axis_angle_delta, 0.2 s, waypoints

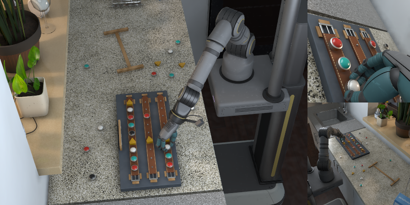R 406 398 38, 0 0 -100, 86 50 0, 18, tips 13 23 104, 21 53 106, 5 54 105. Base. Camera 526 1553 1481, -5 -69 -72, -100 9 -3

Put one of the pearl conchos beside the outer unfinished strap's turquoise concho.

position: 0.0 0.0 0.0; gripper: 0.3; thumb: 0.1 1.0 -0.2; index: -0.1 -0.5 -0.1; middle: 0.0 -0.4 -0.2
base: 0.0 0.0 0.0
